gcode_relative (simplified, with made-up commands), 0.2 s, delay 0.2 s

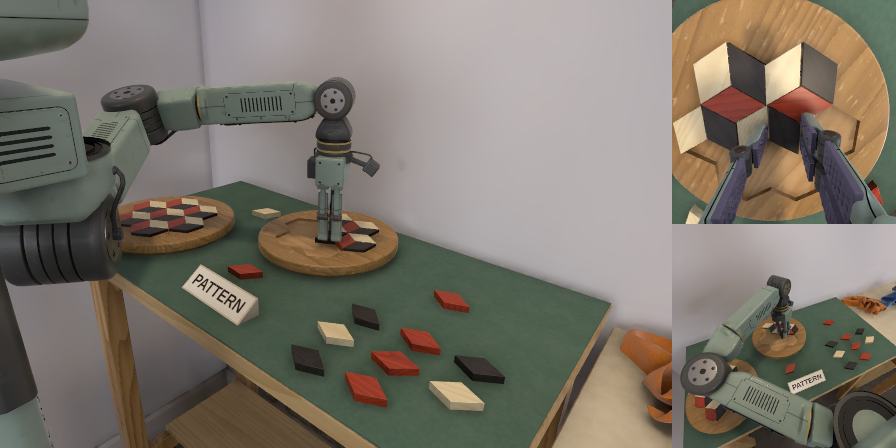R 690 -39 910, 0 0 -100, -88 -47 0, 36. Base. Camera 21 -563 1270, 73 56 -38, 62 -79 3

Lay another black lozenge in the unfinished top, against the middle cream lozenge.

G91 G1 X0.0 Y0.0 Z3.5 A0.0 B0.0 C0.0 S48.4
